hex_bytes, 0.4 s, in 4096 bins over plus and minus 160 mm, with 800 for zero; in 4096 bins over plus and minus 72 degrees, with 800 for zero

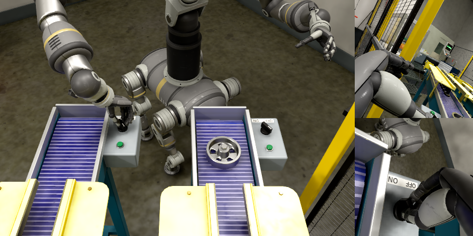R -176 742 654, 11 95 -29, 56 19 81, 5, tips 14 31 104, 16 51 106, 3 47 105, -10 41 101, -24 44 91. L 422 607 841, -75 19 -63, -58 28 77, 81, tips 13 10 103, 18 -89 104, 3 -89 105, -11 -90 102, -24 -88 86. Camera 770, 0 74 67, 100 0 0

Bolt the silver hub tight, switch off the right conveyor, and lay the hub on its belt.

801800800800800800D0983C6DA85E7FF9128497FD86D81180885B8047FF85C800800800800800800800000800800800800800800800800800800800800800800800
